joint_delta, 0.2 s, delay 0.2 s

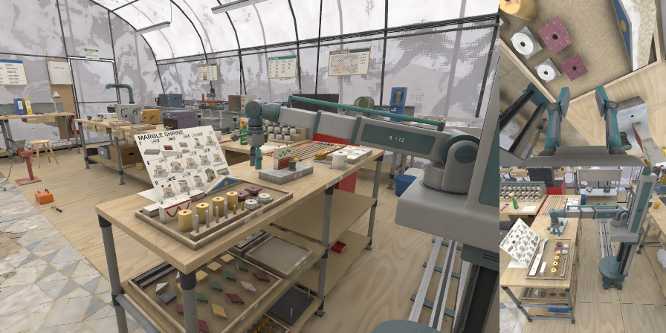R joints -22 100 114 120 0 -100 138, 685 253 998, 0 -1 -100, 90 -44 0, 44. Torso joints 621. Base. Camera -16 1086 1294, 64 -72 -27, -75 -66 0

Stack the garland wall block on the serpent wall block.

R413493526525504508481500 B500500500
